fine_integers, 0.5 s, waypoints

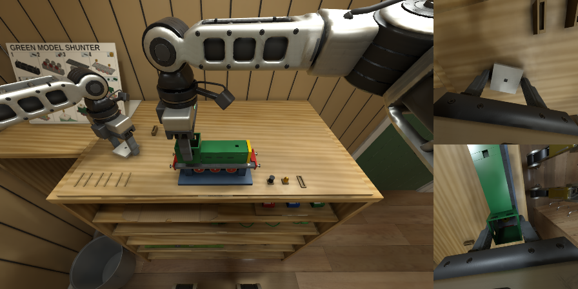R 388 66 122, 0 -1 -100, -100 0 0, 52. L 478 291 24, 0 0 -100, -40 -91 0, 70. Base. Head 0 45. Camera 122 0 394, 71 0 -71, 0 -100 0
38787,6586,12196,22212,-22128,113,5167,47771,29135,2430,-30730,6479,-63,6999,0,0,0,6,7853

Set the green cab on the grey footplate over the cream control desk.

38819,6592,11107,22220,-22135,95,4775,47740,29123,2486,-30729,6484,-83,6999,-1,1,2,7,7853
